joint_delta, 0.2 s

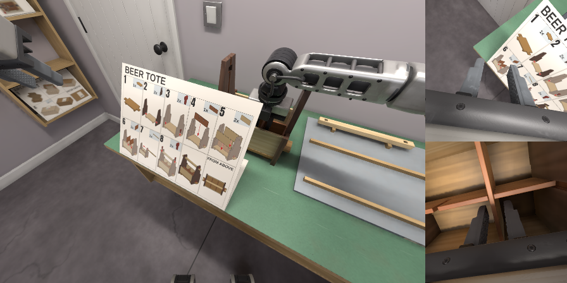R joints 88 36 -93 95 -103 85 89, 501 -165 100, 16 -9 -98, -48 -87 0, 24. L joints 119 80 -85 134 -98 94 62, 391 312 317, 61 11 -78, 18 -98 0, 36. Torso joints 466. Base. Head 0 49. Camera 118 0 456, 66 0 -75, 0 -100 0

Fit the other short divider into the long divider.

R512501508503511514498500 B500500500
